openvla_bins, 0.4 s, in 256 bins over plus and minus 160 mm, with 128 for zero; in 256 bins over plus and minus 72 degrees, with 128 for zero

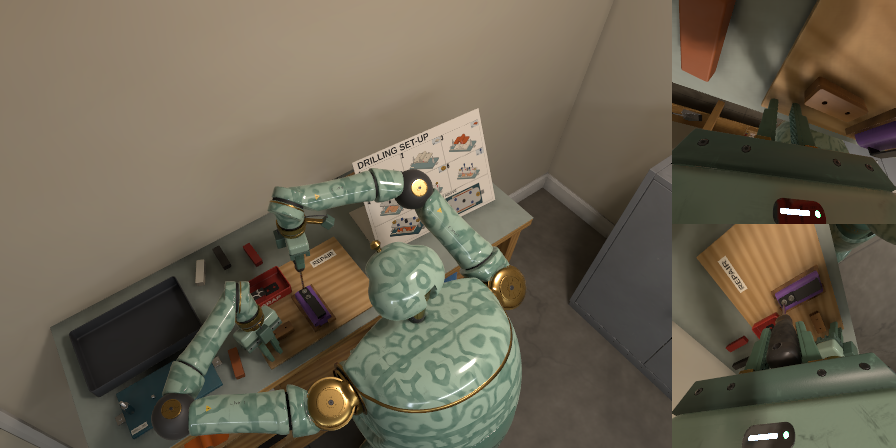R -94 85 1282, 5 62 78, 30 74 -60, 33. L -161 333 1327, 36 76 54, 67 -61 41, 18. Base. Camera 1269, -6 -60 -79

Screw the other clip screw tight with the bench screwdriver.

128 131 132 128 121 120 0 128 128 128 128 128 128 41 128 128 128
